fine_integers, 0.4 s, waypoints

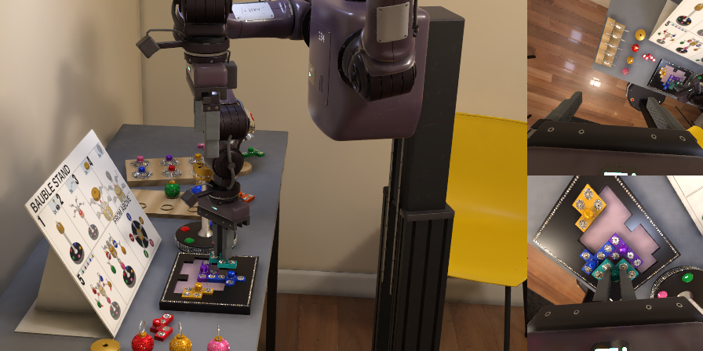R 346 84 63, 0 0 -100, 56 -83 0, 14. L 433 464 455, 0 0 -100, 0 -100 0, 110. Base. Camera 603 1719 899, -19 -91 -37, -98 20 2
34601,8395,6307,30007,9273,-19,1437,43304,46421,45527,31397,-2,-33,11000,0,0,0

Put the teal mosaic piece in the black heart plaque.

34622,8186,6335,30050,9108,106,45,43334,46375,45531,31408,-3,-18,11000,-2,6,-5
